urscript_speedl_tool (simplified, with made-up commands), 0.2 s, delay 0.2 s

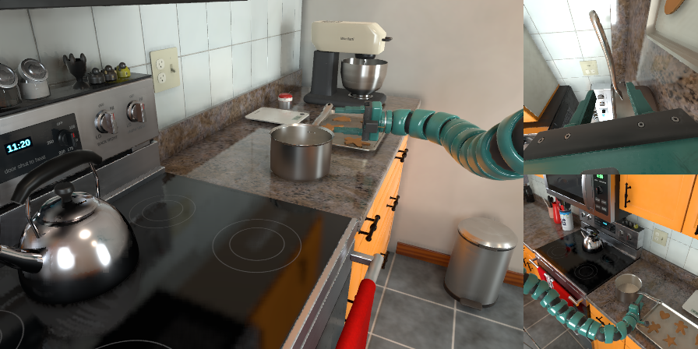R 235 352 1117, -98 3 19, 6 99 16, 55. Camera 459, 0 43 90, 100 0 0

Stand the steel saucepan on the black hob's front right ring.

speedl(in_tool([0.002, 0.002, -0.005, 0.00, 0.00, 0.00]), a=5)
rq_move(127)
